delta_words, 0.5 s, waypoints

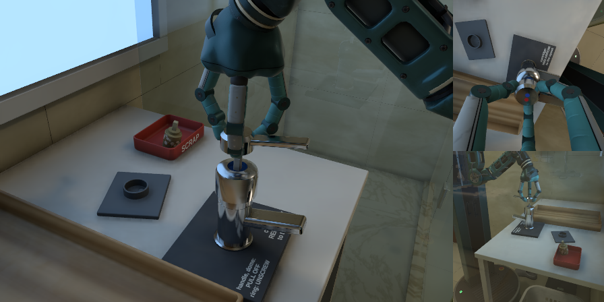R 25 251 454, 0 100 0, 79 0 -62, 34, tips 0 -27 151, 21 12 151, -21 12 151. Base. Camera 434, 2 51 86, 100 -4 0

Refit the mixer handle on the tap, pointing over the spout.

R right 2 down 17 near 1 close 1t500543471i455472455m545471455
